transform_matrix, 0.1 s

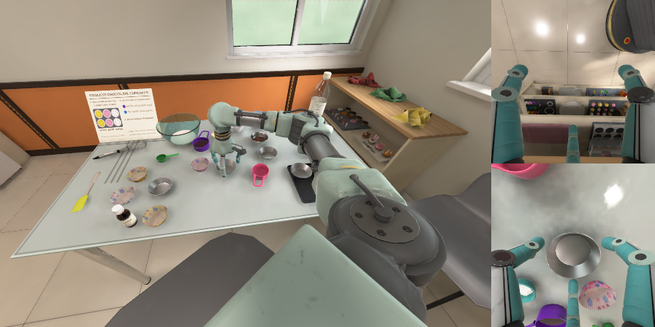R 532 -316 30, 0 0 -100, 22 97 0, 97, tips 0 -57 146, 49 28 146, -49 28 147. L 67 622 140, 0 0 -100, -1 -100 0, 142, tips 0 82 147, 71 -41 147, -71 -41 147. Base. Head -40 45. Camera 86 -52 547, 54 -46 -70, -64 -77 0
right matrix: -0.975 0.222 -0.003 0.532 0.222 0.975 0.003 -0.316 0.004 0.003 -1.000 0.030; gripper: 0.097; thumb: 0.000 -0.057 0.146; index: 0.049 0.028 0.146; middle: -0.049 0.028 0.147
left matrix: 1.000 -0.007 0.000 0.067 -0.007 -1.000 0.001 0.622 0.000 -0.001 -1.000 0.140; gripper: 0.142; thumb: 0.000 0.082 0.147; index: 0.071 -0.041 0.147; middle: -0.071 -0.041 0.147
base: 0.000 0.000 0.000
head: -0.698 0.781

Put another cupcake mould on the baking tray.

right matrix: -0.975 0.222 0.000 0.532 0.222 0.975 0.003 -0.315 0.000 0.003 -1.000 0.023; gripper: 0.098; thumb: 0.000 -0.058 0.146; index: 0.049 0.029 0.146; middle: -0.049 0.029 0.147
left matrix: 1.000 -0.007 0.001 0.067 -0.007 -1.000 0.002 0.623 0.001 -0.002 -1.000 0.140
head: -0.697 0.780
